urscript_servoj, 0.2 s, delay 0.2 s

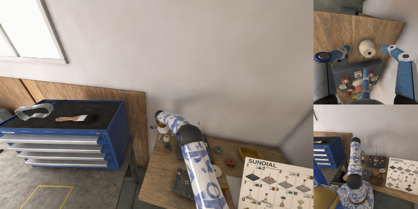R joints -22 56 12 63 -29 55 67, 652 247 84, 25 -13 -96, 88 -39 28, 82, tips 0 -49 147, 42 25 146, -42 25 147. Torso joints 575. Base. Camera 27 171 771, 82 19 -53, 23 -97 0
servoj([-0.3758, 0.9717, 0.2122, 1.1069, -0.5012, 0.9605, 1.1740])
rq_move(108)
set_thumb([0.000, -0.049, 0.147])
set_index([0.042, 0.025, 0.146])
set_middle([-0.042, 0.025, 0.147])
set_torso([0.575])
set_base([0.000, 0.000, 0.0000])

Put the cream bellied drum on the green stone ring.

servoj([-0.3675, 1.0745, 0.2006, 1.0449, -0.4995, 0.9178, 1.1584])
set_thumb([0.000, -0.049, 0.146])
set_index([0.043, 0.025, 0.146])
set_base([0.000, 0.000, 0.0004])
